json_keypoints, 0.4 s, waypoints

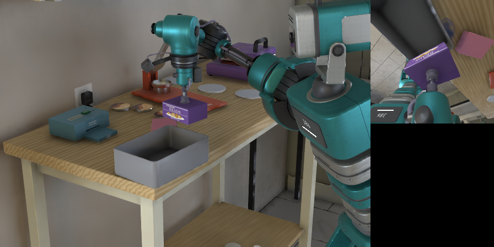R 344 -199 1113, -1 0 -100, 25 -97 0, 0. Camera 709 1132 1574, -25 -90 -35, -96 27 -1
{"arm": {"points": [345.3, -198.5, 1232.8, 341.9, -189.1, 1112.8, 346.9, -208.4, 1112.8]}}

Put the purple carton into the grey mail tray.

{"arm": {"points": [379.6, -171.2, 1215.5, 376.2, -161.6, 1095.5, 382.8, -180.5, 1095.5]}}
